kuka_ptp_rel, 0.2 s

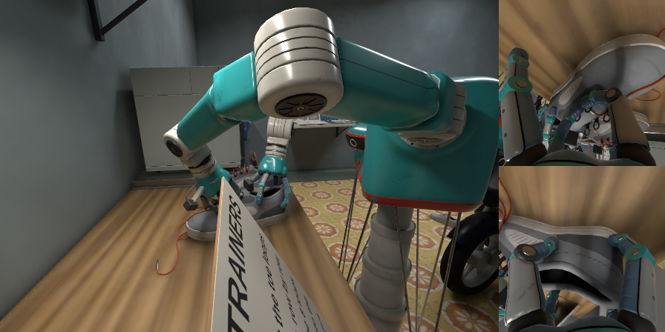R joints 97 4 -85 80 86 -55 -75, 369 195 58, 8 39 -92, -99 14 -3, 84, tips 0 -51 123, 56 0 123, 0 46 123, -57 0 124. L joints 93 71 -106 92 -46 67 59, 443 299 79, -22 -39 -90, 74 54 -41, 0, tips 0 6 111, 89 0 114, 0 -5 111, -90 0 114. Torso joints 457. Base. Camera 207 803 364, 31 -90 -30, -95 -32 -3

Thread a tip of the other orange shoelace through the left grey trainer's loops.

R: GRIP(69.1)
R: SET_index({index_x 0.0, index_y 0.0, index_z -1.0})
R: SET_middle({middle_x 0.0, middle_y 0.0, middle_z -1.0})
L: SET_thumb({thumb_x 0.0, thumb_y 3.5, thumb_z 1.6})
L: SET_index({index_x -1.4, index_y 0.0, index_z 2.0})
L: SET_middle({middle_x 0.0, middle_y -4.8, middle_z 3.1})
